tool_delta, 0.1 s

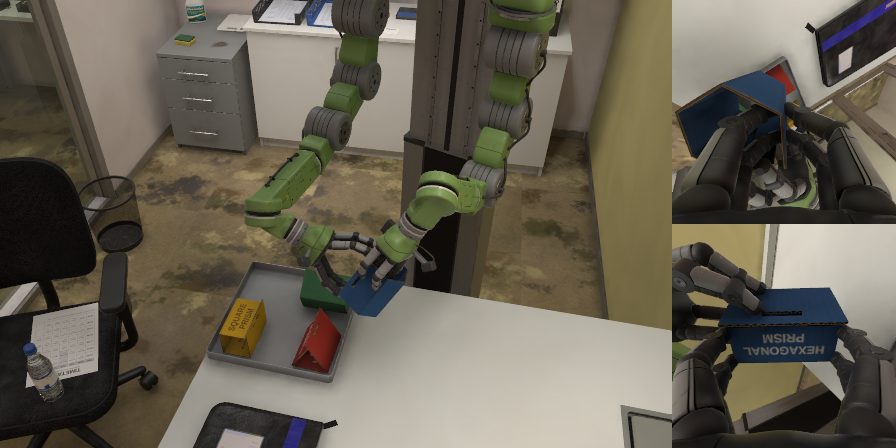R 27 993 1013, 83 49 -26, -52 85 -6, 113, tips 18 -65 148, 18 64 147, -18 64 147, -18 -65 147. L 54 967 962, -50 87 -5, -59 -38 -71, 0, tips 18 5 145, 18 -8 147, -18 -5 145, -18 8 146. Base. Camera 1250, -2 64 76, 100 2 0

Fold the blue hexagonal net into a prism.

R501500500500499500485t500526503i500458500m500458501r499545500 L500500500500500502501t500480488i500537474m500528481r500467479 B500500500
